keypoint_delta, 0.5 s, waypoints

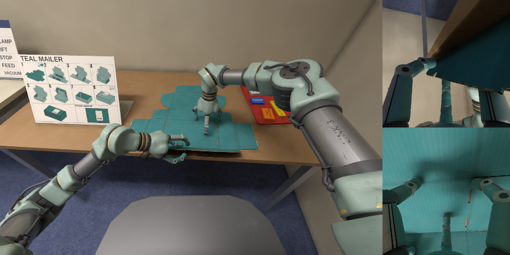R 72 523 512, 1 100 -1, 80 -1 -60, 99, tips 0 -57 147, 50 29 146, -49 29 147. L -30 489 351, 75 59 31, -57 33 75, 31, tips 0 21 147, 25 -15 147, -18 -11 146. Base. Head -1 47. Camera 1340, 0 73 68, 100 0 0

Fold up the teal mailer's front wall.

R502513498494499502503501500t500501499i497493501m498509500 L493511492509482506495497518t500497500i492505500m503501500 B500500500
